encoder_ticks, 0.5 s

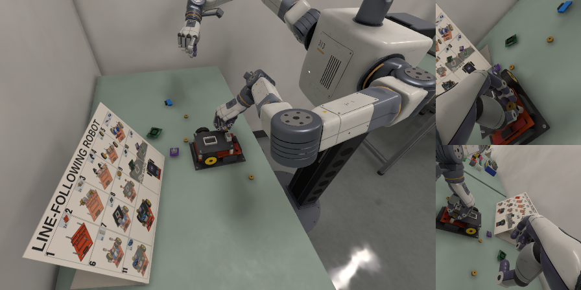R joints 137 70 -142 100 -23 49 108, 516 -284 257, 13 32 -94, 35 87 34, 27, tips 17 18 106, 16 76 107, 6 44 74, -10 40 66, -22 39 59. L joints 87 14 -104 119 44 -86 103, 439 -44 86, -1 1 -100, -99 13 1, 12, tips 16 -32 124, 24 -57 125, 7 -60 125, -10 -40 63, -21 -39 57. Torso joints 721. Base. Camera 646 549 657, -20 -65 -73, -97 25 4
3603,2848,429,3185,1787,2603,3277,27,17,18,106,16,76,107,6,44,74,-10,40,66,-22,39,59,3039,2211,864,3398,2548,1072,3221,12,16,-32,124,24,-57,125,7,-60,125,-10,-40,63,-21,-39,57,721,0,0,2048

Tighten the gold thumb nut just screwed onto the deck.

3602,2848,429,3183,1788,2604,3275,27,17,18,106,16,76,107,6,44,74,-10,40,65,-21,39,59,3173,2326,724,3351,2784,1667,2477,0,16,-47,120,23,-51,123,6,-52,122,-10,-41,57,-21,-40,53,721,0,0,2048
